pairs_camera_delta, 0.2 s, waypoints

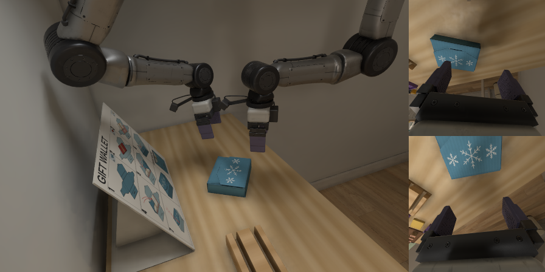R 155 5 681, 10 87 48, 27 -49 83, 94. L 23 -29 786, 26 86 44, 27 -50 83, 94. Base. Camera 516, -9 -87 -49

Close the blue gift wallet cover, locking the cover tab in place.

done
